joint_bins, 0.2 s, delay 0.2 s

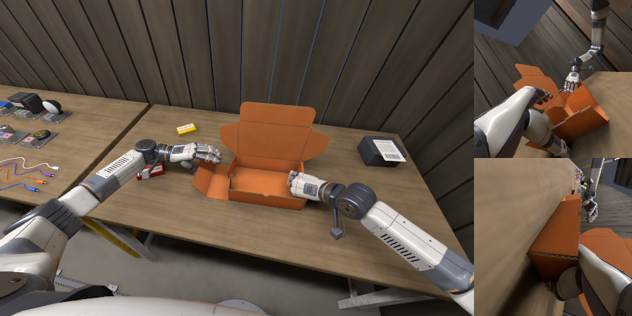R joints 26 49 -49 113 46 -37 -52, 536 -140 22, 69 -2 -72, 4 100 0, 5, tips 13 32 124, 21 51 125, 4 52 125, -12 56 121, -28 77 109. L joints 33 46 -41 72 144 -70 -99, 534 191 64, 9 -74 -67, -7 66 -75, 96, tips 15 12 123, 21 -105 124, 4 -107 125, -13 -107 122, -28 -104 102. Torso joints 681. Base. Camera 126 14 592, 66 11 -74, 17 -99 0

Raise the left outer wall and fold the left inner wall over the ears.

128 128 128 128 129 128 128 1 128 128 128 128 128 128 128 128 128 128 128 128 128 128 128 128 126 127 130 126 131 130 255 128 128 128 128 128 128 128 128 128 128 128 128 128 128 128 128 128 128 128
